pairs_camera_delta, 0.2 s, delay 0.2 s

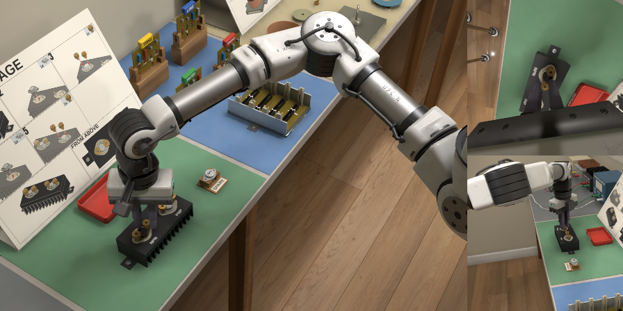R -163 122 1176, -1 70 71, -100 -1 -1, 15. Base. Camera 984, 1 -71 -71

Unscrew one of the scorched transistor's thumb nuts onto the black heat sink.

position x=+0 y=+0 z=+0 rotation rx=+0.5 ry=-37.6 rz=-37.7 grip=-15 | base forward=+0 left=+0 turn_left=+0.0
